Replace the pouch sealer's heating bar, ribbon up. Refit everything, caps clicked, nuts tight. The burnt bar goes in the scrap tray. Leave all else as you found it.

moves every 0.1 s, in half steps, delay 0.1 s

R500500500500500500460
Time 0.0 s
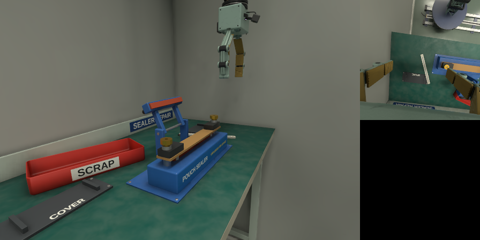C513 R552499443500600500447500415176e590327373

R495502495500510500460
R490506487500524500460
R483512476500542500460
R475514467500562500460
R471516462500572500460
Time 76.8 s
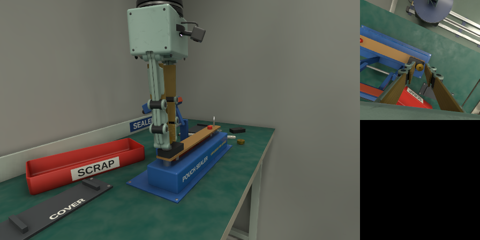C513 R492526354500600500463500407036e540336333

R500500500500580500500
R500500500500582500500
R500500500500582500500
R500500500500582500500
R500500500500582500500
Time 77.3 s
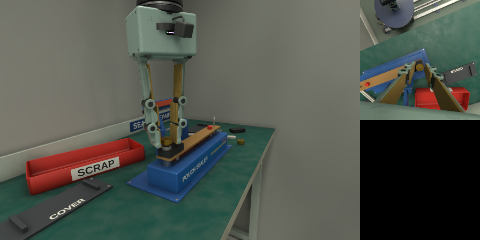C513 R492526354500600500409500459036e540336333

R500500500500580500500
R500500500500580500500
R500500500500582500500
R500500500500582500500
R500500500500582500500
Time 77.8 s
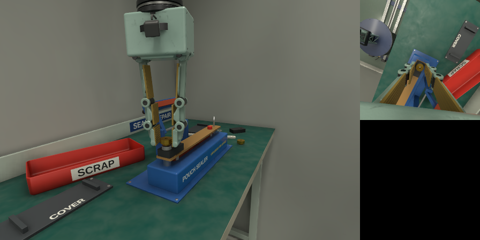C513 R492526354500600500406500533036e540336333

R500500500500582500500
R500500500500580500500
R500500500500580500500
R500500500500582500500
R500500500500564500500
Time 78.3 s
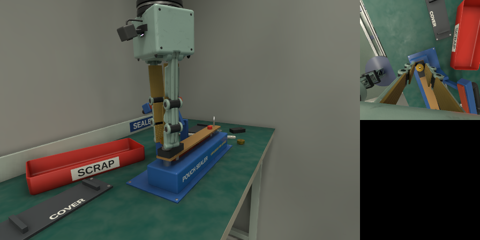C513 R492526354500600500454500589036e540336333

R500500500500530500500
hold
R500500500500500500500
hold
hold
R500500500500500500464
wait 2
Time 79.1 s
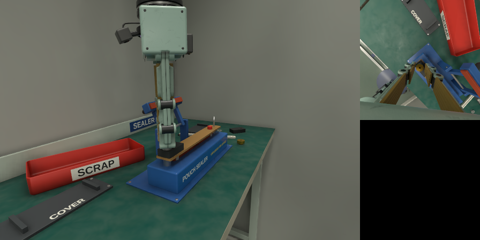C513 R492526354500600500482500598036e540336333

hold
hold
hold
R500500500500480500500
R500500500500448500500
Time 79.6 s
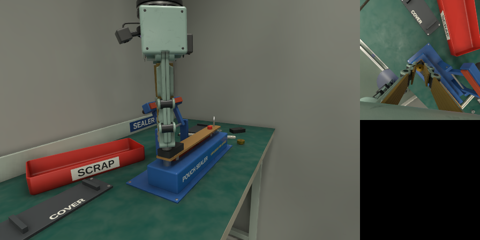C513 R492526354500600500482500598024e540336333

R500500500500426500500
R500500500500420500500
R500500500500418500500
R500500500500418500500
R500500500500418500500
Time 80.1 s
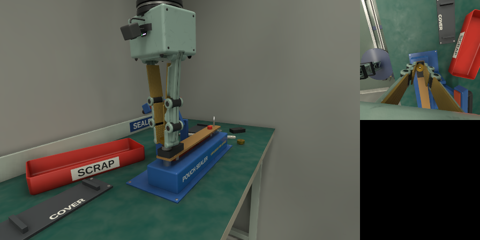C513 R492526354500600500428500569024e540336333

R500500500500420500500
R500500500500420500500
R498500500500418500500
R498500500500418500500
R498500500500418500500
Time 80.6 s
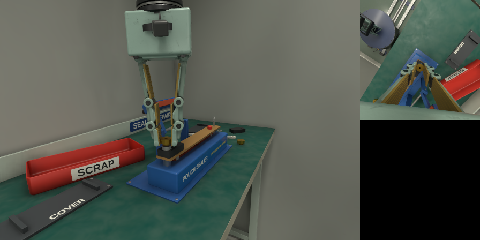C513 R492526354500600500400500500024e540336333

R498500502500418500500
R498500500500418500500
R498500500500418500500
R498500500500418500500
R498500500500418500500
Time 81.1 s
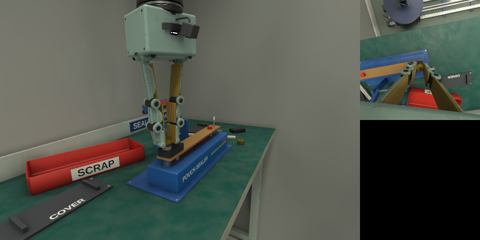C513 R492526354500600500428500431024e540336333

R498500500500418500500
R498500500500420500500
R498500500500420500500
R498500500500418500500
R498500500500418500500
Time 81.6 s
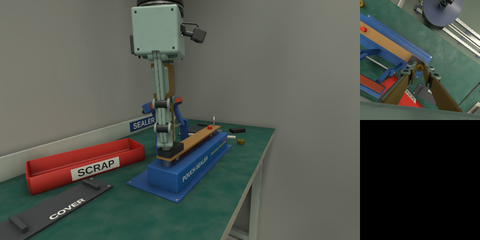C513 R492526354500600500495500400024e540336333

R498500500500418500500
R498500500500418500500
R498500500500418500500
R498500500500418500500
R498500500500420500500
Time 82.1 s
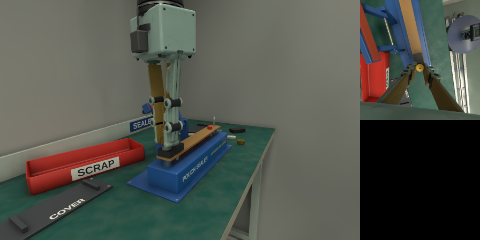C513 R492526354500600500566500425024e540336333

R498500500500420500500
R498500500500418500500
R498500500500418500500
R498500500500418500500
R498500500500418500500
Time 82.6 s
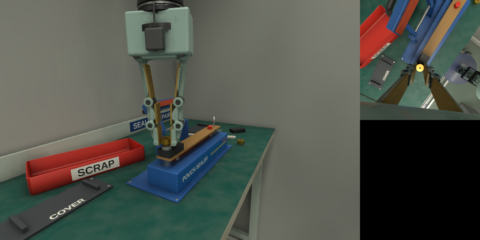C513 R492526354500600500600500491024e540336333

R498500500500418500500
R498500500500418500500
R500500500500420500500
R500500500500420500500
R500500500500436500500
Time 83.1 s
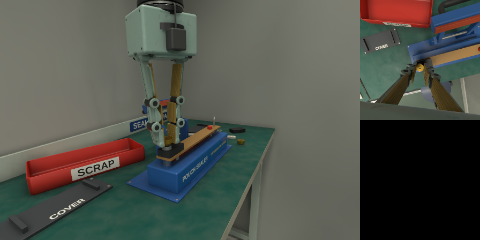C513 R492526354500600500578500563024e540336333

R500500500500468500500
hold
hold
R500500500500500500511
hold
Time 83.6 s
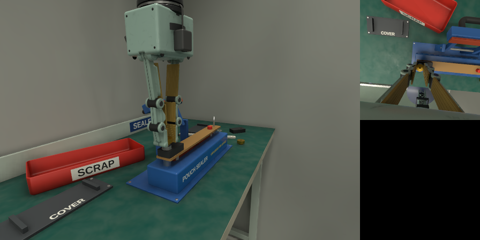C513 R492526354500600500556500583024e540336333

hold
hold
R500500500500506500500
R500500500500534500500
R500500500500566500500
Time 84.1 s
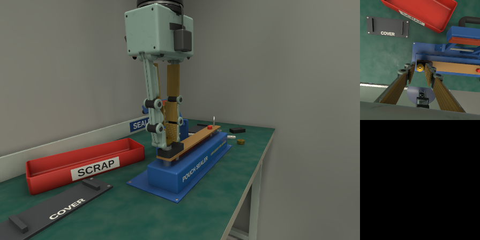C513 R492526354500600500558500582036e540336333

R500500500500580500500
R500500500500582500500
R500500500500582500500
R500500500500582500500
R500500500500582500500
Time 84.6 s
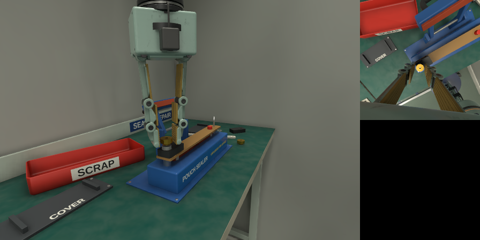C513 R492526354500600500597500526036e540336333

R500500500500582500500
R500500500500580500500
R500500500500580500500
R498500500500582500500
R498500500500582500500
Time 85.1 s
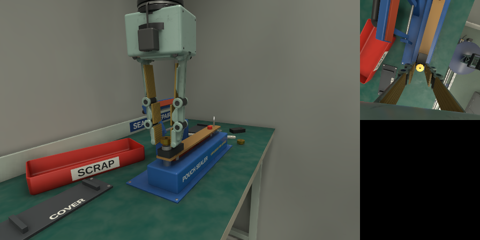C513 R492526354500600500588500452036e540336333

R500500500500582500500
R502500500500582500500
R500500498500580500500
R500500500500580500500
R500500500500582500500
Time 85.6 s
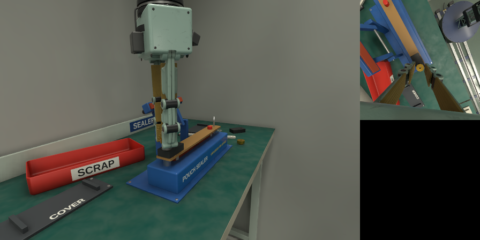C513 R492526354500600500530500405036e540336333

R500500500500582500500
R500500500498582500500
R500500500498582500500
R500500500500582500500
R500500500500580500500
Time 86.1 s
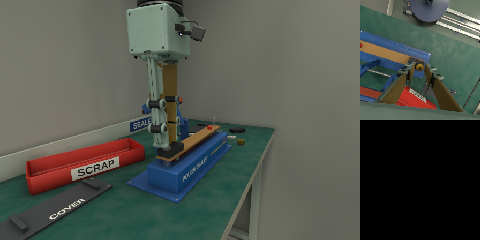C513 R492526354500600500456500410036e540336333

R500500500500580500500
R500500500500582500500
R500500498500582500500
R500500500500582500500
R500500500500582500500
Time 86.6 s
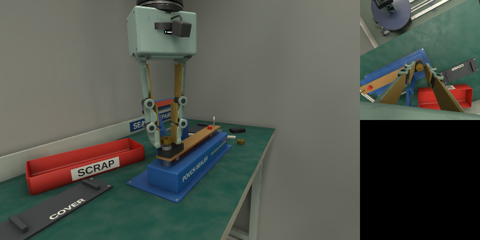C513 R492526354500600500406500466036e540336333

R500500500500582500500
R500500500500580500500
R500500500500580500500
R500500500500582500500
R500500500500582500500
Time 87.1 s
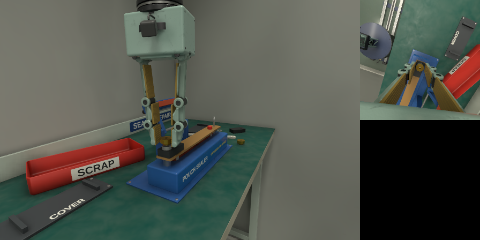C513 R492526354500600500408500540036e540336333

R500500500500582500500
R500500500500582500500
R500500500500580500500
R500500500500574500500
R500500500500548500500
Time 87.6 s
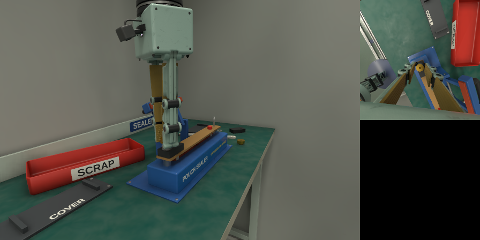C513 R492526354500600500462500592036e540336333

hold
hold
hold
R500500500500500500464
hold
hold
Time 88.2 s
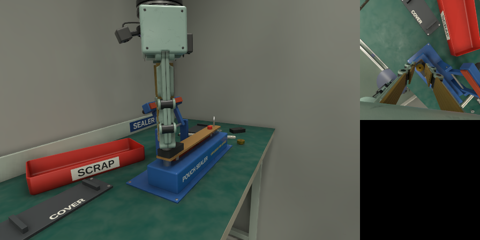C513 R492526354500600500482500598036e540336333

hold
hold
hold
R500500500500480500500
R500498500500448500500
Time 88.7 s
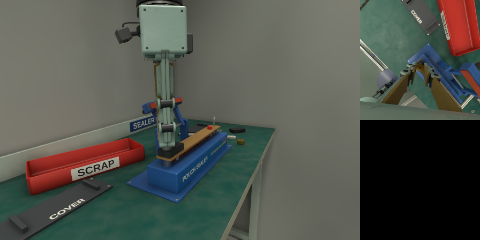C513 R492526354500600500482500598024e540336333

R500498500500424500500
R500498500500418500500
R500498500500416500500
R500498500500416500500
R500498500500416500500
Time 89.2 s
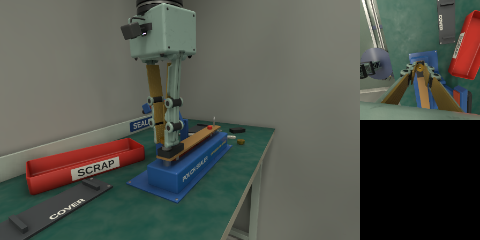C513 R492526354500600500427500568024e540336333

R500498500500416500500
R500500500500416500500
R500500500500418500500
R498498500500418500500
R498498500500416500500
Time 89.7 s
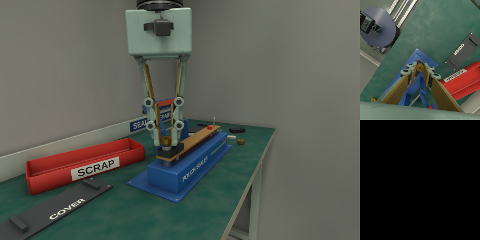C513 R492526354500600500400500497024e540336333

R498500500500416500500
R498500500500416500500
R498498500500416500500
R498498500500416500500
R498500500500418500500
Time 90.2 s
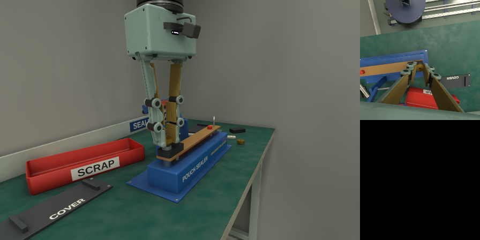C513 R492526354500600500432500427024e540336333

R498500500500418500500
R498500500500416500500
R498498500500416500500
R498498500500418500500
R498500500500416500500
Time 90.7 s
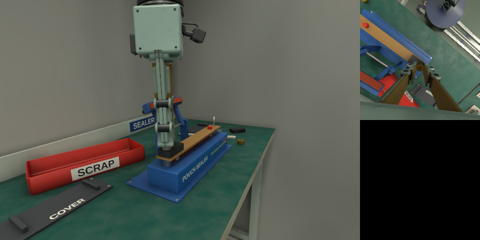C513 R492526354500600500503500400024e540336333

R498500500500416500500
R498500500500416500500
R498498500500418500500
R498498500500418500500
R498498500500416500500
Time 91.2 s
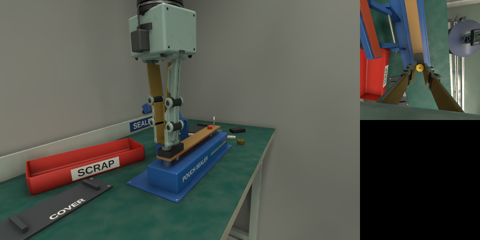C513 R492526354500600500572500431024e540336333

R498498500500416500500
R498498500500416500500
R498498500500416500500
R500498500500418500500
R500498500500418500500
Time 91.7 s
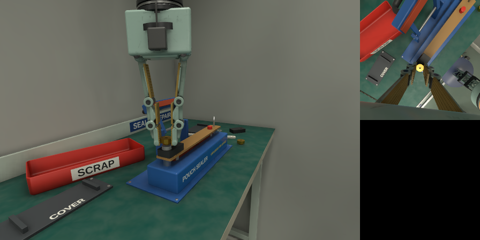C513 R492526354500600500600500502024e540336333

R500498500500418500500
R500500500500420500500
R500498500500420500500
R500498500500428500500
R500498500500456500500
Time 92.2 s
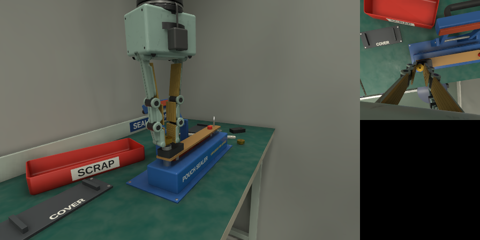C513 R492526354500600500571500570024e540336333

hold
hold
hold
hold
R500500500500500500511
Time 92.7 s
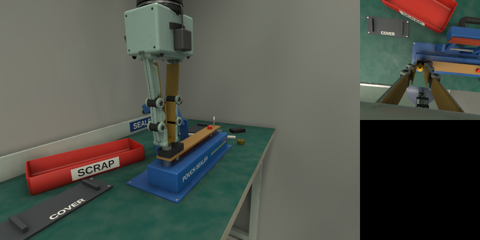C513 R492526354500600500557500582024e540336333

hold
hold
hold
hold
hold
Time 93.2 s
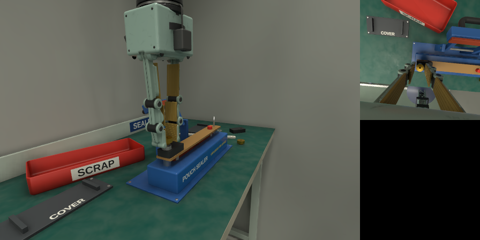C513 R492526354500600500557500583036e540336333

R500500500500508500500
R500500500500538500500
R500500500500566500500
R500500500500580500500
R500500500500582500500
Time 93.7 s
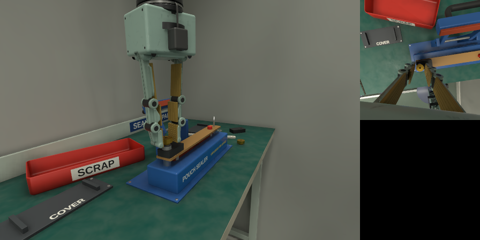C513 R492526354500600500580500559036e540336333

R500500500500582500500
R500500500500582500500
R500500500500582500500
R500500500500582500500
R500498500500582500500
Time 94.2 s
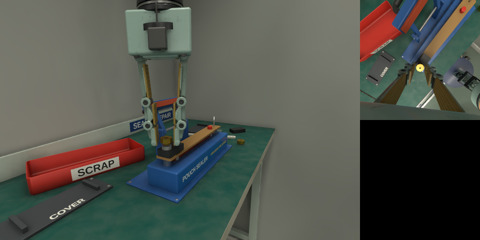C513 R492526354500600500599500487036e540336333

R500498500500582500500
R500500500500580500500
R500502500500580500500
R500500500500582500500
R500500500500582500500
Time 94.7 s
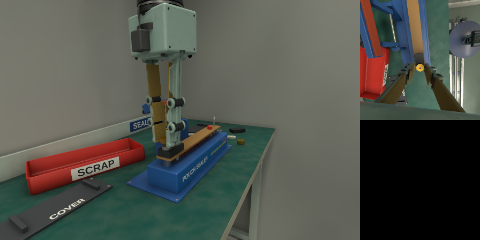C513 R492526354500600500563500422036e540336333

R500500500500582500500
R500500500500582498500
R500500500500580500500
R498500500500580500500
R500500498500582500500
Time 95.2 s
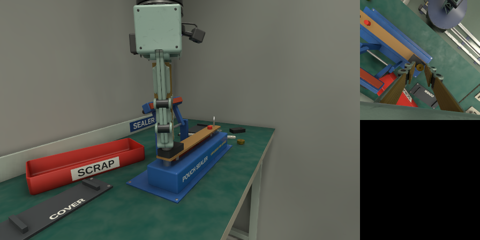C513 R492526354500600500491500400036e540336333

R500500500500582500500
R500500500500582500500
R500500500500582500500
R500500500500580500500
R500500500500580500500
